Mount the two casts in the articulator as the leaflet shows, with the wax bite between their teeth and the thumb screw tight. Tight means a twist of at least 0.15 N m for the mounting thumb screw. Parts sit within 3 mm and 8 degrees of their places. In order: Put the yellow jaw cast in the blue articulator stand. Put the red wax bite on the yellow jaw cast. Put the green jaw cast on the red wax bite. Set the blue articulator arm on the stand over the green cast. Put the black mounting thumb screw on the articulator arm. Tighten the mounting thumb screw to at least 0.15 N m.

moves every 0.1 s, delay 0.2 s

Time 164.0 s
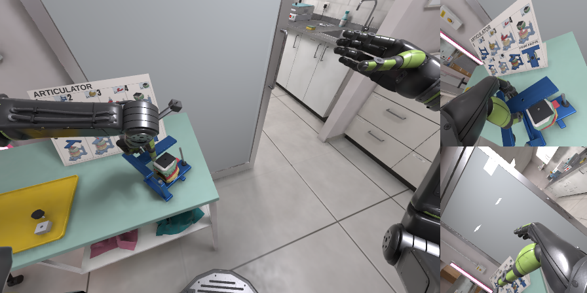C546 R563526339402491517518489598096t515488623i521606624m504606625r487607622l472604602e601601270 L444599340501600503579501438034t515477625i524428626m507427626r490457556l478458551e392537298

L504504498
L501503499e503499502
hold
hold
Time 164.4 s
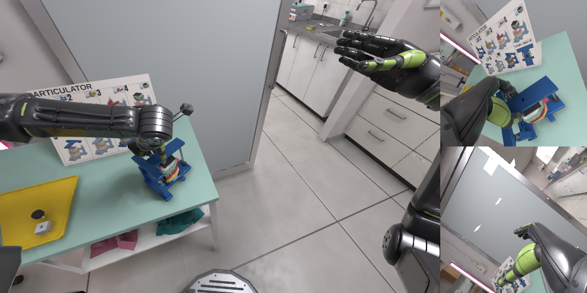C546 R563526339402491517518489598096t515488623i521606624m504606625r487607622l472604602e601601270 L450601339501600503579501438034t517477625i524428626m507428626r490457556l478458551e396538302

hold
hold
L499499499
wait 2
L499499499
hold
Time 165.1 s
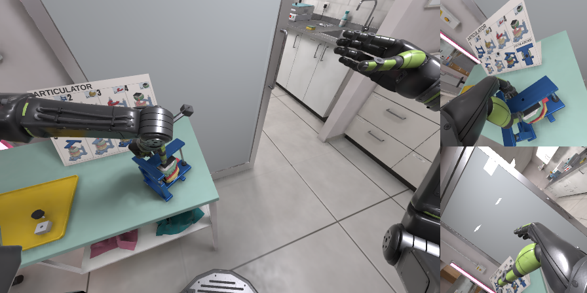C546 R563526339402491517518489598096t515488623i521606624m504606625r487607622l472604602e601601270 L449602339501600503579501438034t517477625i524428626m507428626r490457556l478458551e397538302

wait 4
L500499499t501472491m499514496
L499502498501501501500
L499504498
L499504498500501501500
L499503499500501501500
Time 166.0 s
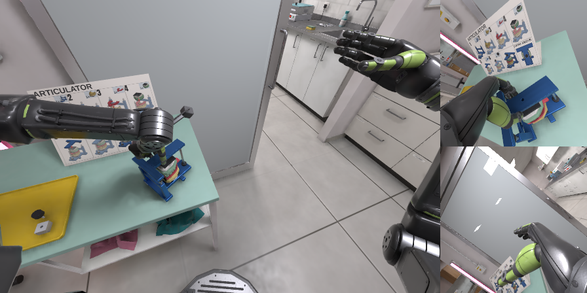C546 R563526339402491517518489598096t515488623i521606624m504606625r487607622l472604602e601601270 L449603339500600503578502437034t515477625i524428626m507427626r490457556l478458551e397538302

L500503499
L500503499
L500503499
L499503499
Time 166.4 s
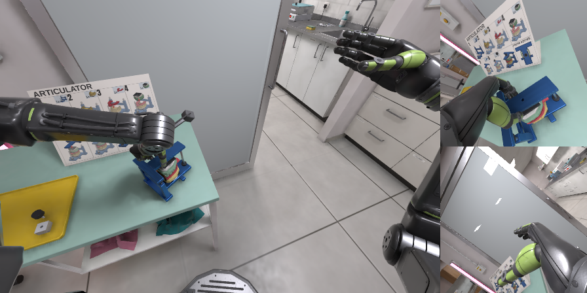C546 R563526339402491517518489598096t515488623i521606624m504606625r487607622l472604602e601601270 L449606339499600503577503437034t515477625i524428626m507427626r490457556l478458551e397539302

L499503499
L499502499
hold
hold
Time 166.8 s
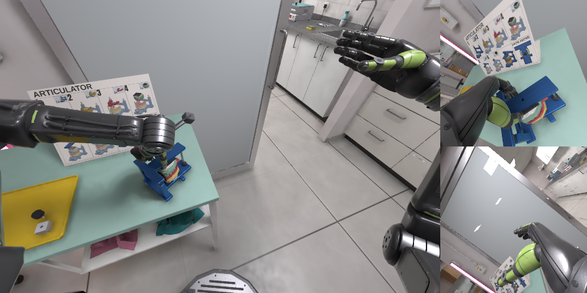C546 R563526339402491517518489598096t515488623i521606624m504606625r487607622l472604602e601601270 L449607340499600503577503437034t516477625i524428626m507428626r490457556l478458551e397540303

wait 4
Lt501486497i499508498m499507498
Lt500499500i500501500m500501500
L500500498t500502500i500498500m500498500
L500499498t500504500i500496500m500496500
Lt500511500i500490500m500490500r500501502l500501501
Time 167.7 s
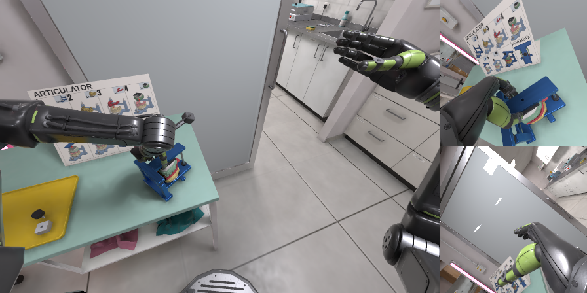C546 R563526339402491517518489598096t515488623i521606624m504606625r487607622l472604602e601601271 L449607340499600503577503437036t515478625i524427626m506427626r490457556l478458551e397540303

L499498499t500514499i500489499m500489499r500500504l500500503
L499495499t500509499i500494499m500494499r500501504l500501503
L500492499t500503500r500503504l501502506
L500486499t500499500m500501500r500502504
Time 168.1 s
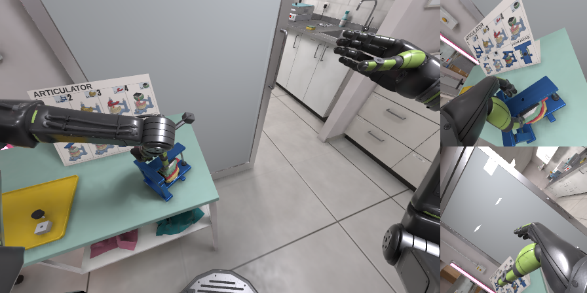C546 R563526339402491517518489598096t515488623i521606624m504606625r487607622l472604602e601601270 L449607339499600503577503437059t515490624i524416625m506416626r490457559l478459553e397540303

L499479498r500502504l500500503
L494473497500501500500r500500502l500500502e493486491
L487472495500502500500t500494500i500506500m500505500r500500503l501500502e486486485
L475477491500503500500e476492476
